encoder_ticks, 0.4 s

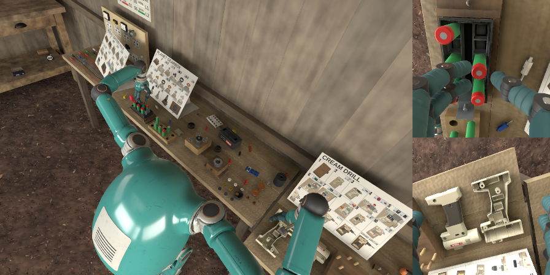R joints 119 138 -60 120 123 -112 -56, 257 -466 223, 0 0 -100, 27 96 0, 126, tips 0 -75 146, 12 74 147, -12 74 147. L joints 102 115 -78 78 -71 90 -12, 413 625 95, -1 -2 -100, 100 -2 -1, 20, tips 0 19 146, 12 -18 147, -12 -18 147. Torso joints 356. Base. Camera -263 -408 1075, 55 41 -73, 68 -72 11
3399,3617,1364,3419,3442,770,1412,126,0,-75,146,12,74,147,-12,74,147,3207,3351,1158,2939,1237,3073,1908,20,0,19,146,12,-18,147,-12,-18,147,356,0,0,2048

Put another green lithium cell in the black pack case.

3399,3616,1364,3419,3442,770,1412,126,0,-75,146,12,74,147,-12,74,147,3218,3405,1217,3134,1245,3094,1980,20,0,19,146,12,-19,147,-12,-18,147,356,0,0,2048
